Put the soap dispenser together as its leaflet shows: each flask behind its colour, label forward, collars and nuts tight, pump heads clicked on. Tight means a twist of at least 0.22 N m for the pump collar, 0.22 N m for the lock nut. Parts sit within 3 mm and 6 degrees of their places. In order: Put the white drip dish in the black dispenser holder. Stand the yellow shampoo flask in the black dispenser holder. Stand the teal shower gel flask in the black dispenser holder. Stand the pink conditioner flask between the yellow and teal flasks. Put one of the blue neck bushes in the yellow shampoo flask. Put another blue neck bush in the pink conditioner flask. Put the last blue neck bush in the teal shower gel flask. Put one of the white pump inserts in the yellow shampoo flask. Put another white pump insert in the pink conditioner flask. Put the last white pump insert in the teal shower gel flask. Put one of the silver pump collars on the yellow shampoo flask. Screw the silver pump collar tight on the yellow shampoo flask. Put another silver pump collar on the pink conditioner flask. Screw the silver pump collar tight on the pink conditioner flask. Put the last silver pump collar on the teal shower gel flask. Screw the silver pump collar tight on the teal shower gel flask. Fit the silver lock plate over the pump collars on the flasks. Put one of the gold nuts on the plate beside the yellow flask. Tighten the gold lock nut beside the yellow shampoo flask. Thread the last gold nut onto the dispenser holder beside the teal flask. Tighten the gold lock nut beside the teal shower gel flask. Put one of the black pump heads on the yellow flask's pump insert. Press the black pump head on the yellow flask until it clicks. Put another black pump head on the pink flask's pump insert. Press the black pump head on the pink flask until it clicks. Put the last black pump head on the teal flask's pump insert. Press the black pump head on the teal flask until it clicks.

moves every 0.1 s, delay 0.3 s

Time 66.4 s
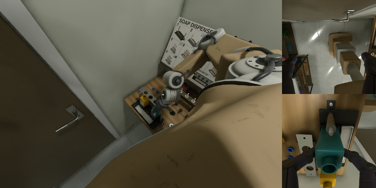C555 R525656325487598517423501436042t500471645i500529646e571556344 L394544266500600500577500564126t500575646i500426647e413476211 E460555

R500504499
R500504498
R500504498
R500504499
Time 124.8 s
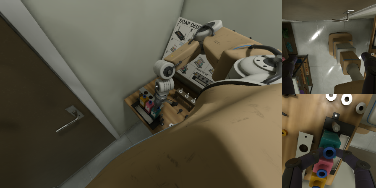C555 R526649324501600501442501418015t500485645i500516645e564550347 L394544266500600500577500564126t500575646i500426647e413476211 E460555

hold
R501499499
R501499497
hold
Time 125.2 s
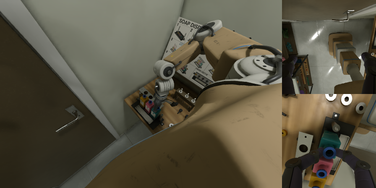C555 R525649324501600501442501418014t500485645i500516645e563551347 L394544266500600500577500564126t500575646i500426647e412476211 E460555

R499498498
R499498498
R499500497
R500501498
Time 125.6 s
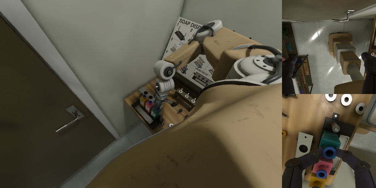C555 R526649324501600501442501418015t500485645i500516645e563550347 L394544266500600500577500564126t500575646i500426647e412476211 E460555

R500501499
hold
R500501498
hold
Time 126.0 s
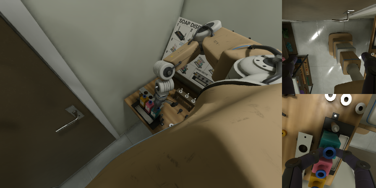C555 R525649324501600501442502418015t500485645i500516645e563551347 L394544266500600500577500564126t500575646i500426647e412476211 E460555

R500501498
R500502498
hold
R500501498
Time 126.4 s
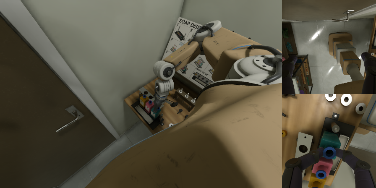C555 R525650324501600501442502418015t500485645i500516645e563551347 L394544266500600500577500564126t500575646i500426647e412476211 E460555

R500500499501500499500
R500501499
R500500498
R499499498
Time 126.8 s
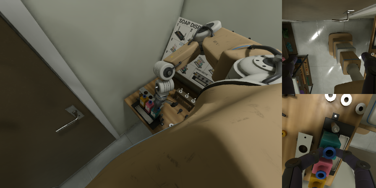C555 R526650324501600501442502418015t500485645i500516645e563551347 L394544266500600500577500564126t500575646i500426647e412476211 E460555

R499499498
R500499499
R501498500
hold
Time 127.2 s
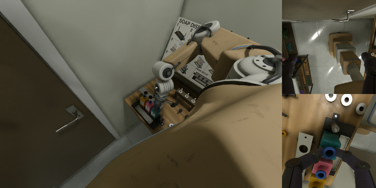C555 R525650323502600502442503418015t500485645i500516645e562551347 L394544266500600500577500564126t500575646i500426647e412476211 E460555

R500500498
R500501498
R500501499
hold
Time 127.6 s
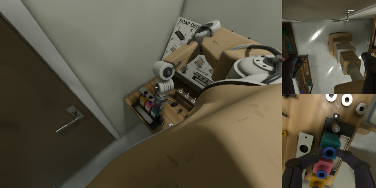C555 R526649324502600502442503418015t500485645i500516645e562551347 L394544266500600500577500564126t500575646i500426647e412476211 E460555

R500501498
hold
R499502498
R500502498
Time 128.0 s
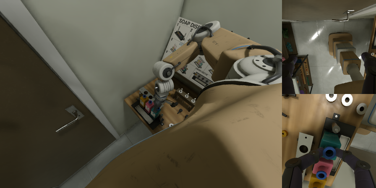C555 R526650324502600502442503418015t500485645i500516645e562551347 L394544266500600500577500564126t500575646i500426647e412476211 E460555

R500501498
R500501498501501500500
hold
hold
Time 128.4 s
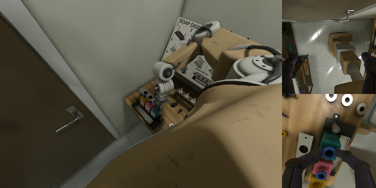C555 R526650324502600502442503418014t500484645i500515645e562551347 L394544266500600500577500564126t500575646i500426647e412476211 E460555

R500500499
R500498498
R499499498
R499499500
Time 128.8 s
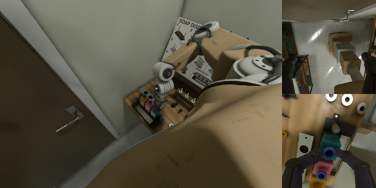C555 R526650324502600503442504419014t500484645i500515645e562552347 L394544266500600500577500564126t500575646i500426647e412476211 E460555

R501498500t500506498i500490497
R501499499t500507498i500489496
R501500498i500488496
R500501498
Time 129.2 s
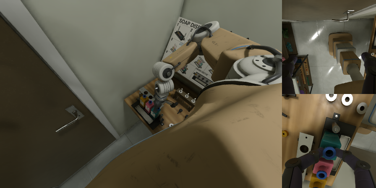C555 R526650324502600503442504419015t500485645i500516645e562551347 L394544266500600500577500564126t500575646i500426647e412476211 E460555

hold
R500500499
R500500500
hold
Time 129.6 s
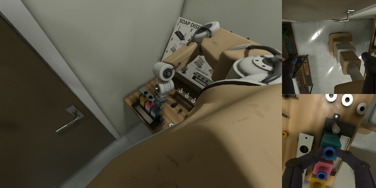C555 R526650324502600503442504419014t500484645i500515645e562552347 L394544266500600500577500564126t500575646i500426647e412476211 E460555

R501498499
R501499498
R499499498
R499498498t500506498i500491497
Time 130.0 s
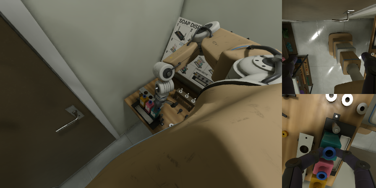C555 R526650324502600503442503419014t500484645i500515645e562552347 L394544266500600500577500564126t500575646i500426647e412476211 E460555

R499499498t500507498i500490497
R499500498t500505498i500492497
R499500498
R500501498t500507498i500490497
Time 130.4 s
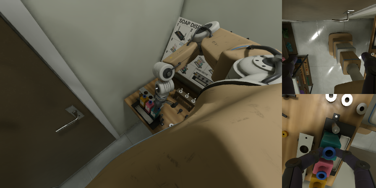C555 R526650323502600503442504419015t500484645i500515645e562552347 L394544266500600500577500564126t500575646i500426647e412476211 E460555

Rt500508497i500489496
R499500499
Ri500490497
R499501499
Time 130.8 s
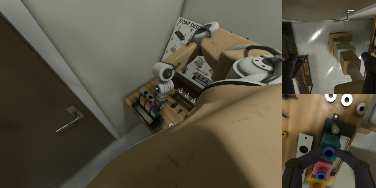C555 R526650323502600503441504419015t500484645i500515645e562552347 L394544266500600500577500564126t500575646i500426647e412476211 E460555

R499502499
R500502499
hold
hold
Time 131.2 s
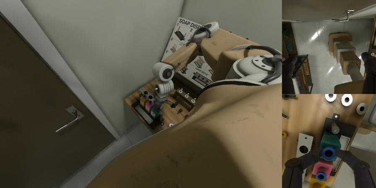C555 R526650323502600503442504419014t500484645i500515645e562552347 L394544266500600500577500564126t500575646i500426647e412476211 E460555

hold
R500500499501500499500
hold
R500499499500500500500
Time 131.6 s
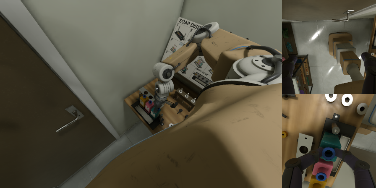C555 R526651323502600503442504419014t500484645i500515645e562552347 L394544266500600500577500564126t500575646i500426647e412476211 E460555

hold
hold
hold
hold
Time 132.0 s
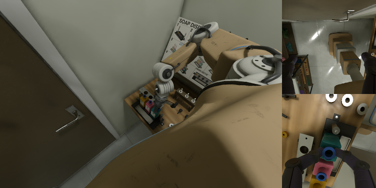C555 R526650323503600503441504419014t500484645i500515645e562552347 L394544266500600500577500564126t500575646i500426647e413476211 E460555

Rt500505498i500492497
Rt500502499i500498499
Rt500499500i500501500
Rt500497500i500503500
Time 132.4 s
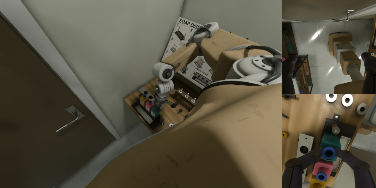C555 R526650323502600503441504419015t500484645i500515645e562552347 L394544266500600500577500564126t500575646i500426647e412476211 E460555

Rt500494500i500505500
Rt500492501i500508501
hold
hold
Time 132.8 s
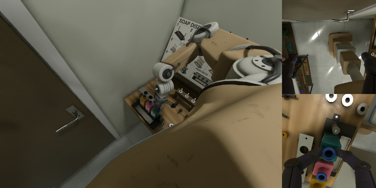C555 R526651323502600503441504419021t500481645i500518645e562552347 L394544266500600500577500564126t500575646i500426647e412476211 E460555

R500497498
R499493499
R498489500
R498487500
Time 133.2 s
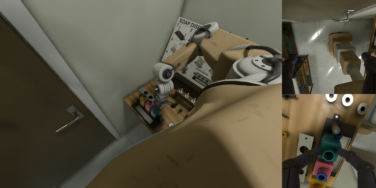C555 R526651323502600503441504419033t500475646i500524646e562552347 L394544266500600500577500564126t500575646i500426647e413476211 E460555

R499489500
R499493499
hold
hold
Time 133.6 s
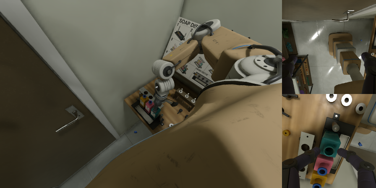C555 R525646324502600503442504419033t500475646i500524646e562549347 L394544266500600500577500564126t500575646i500426647e413476211 E460555

hold
hold
hold
hold
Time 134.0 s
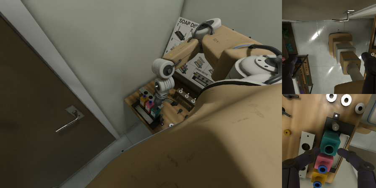C555 R525646324502600503441504419033t500475646i500524646e561549348 L394544266500600500577500564126t500575646i500426647e412476211 E460555

hold
hold
hold
hold
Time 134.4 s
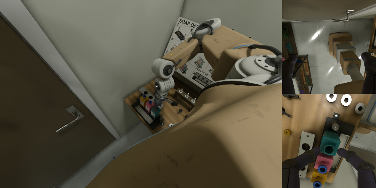C555 R525646324502600503442504419033t500475646i500524646e561549348 L394544266500600500577500564126t500575646i500426647e413476211 E460555

hold
hold
hold
hold
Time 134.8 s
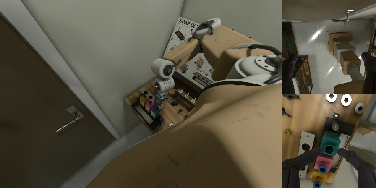C555 R525646324502600503442504419033t500475646i500524646e561549348 L394544266500600500577500564126t500575646i500426647e413476211 E460555

hold
hold
hold
hold
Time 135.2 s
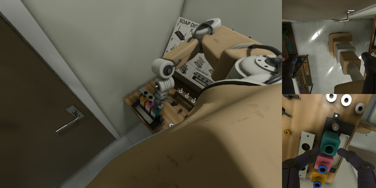C555 R525646324502600503442504419033t500475646i500524646e561549348 L394544266500600500577500564126t500575646i500426647e413476211 E460555

hold
hold
R502491492t500497500i500504500
R503483485
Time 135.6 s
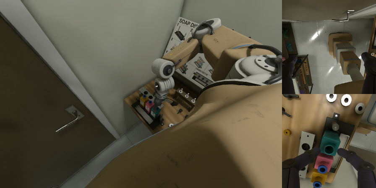C555 R525646324502600503442504419033t500475646i500524646e561549348 L394544266500600500577500564126t500575646i500426647e413476211 E460555

R503481483
R503483484500500500500e490489503
R502489490e492490502
hold
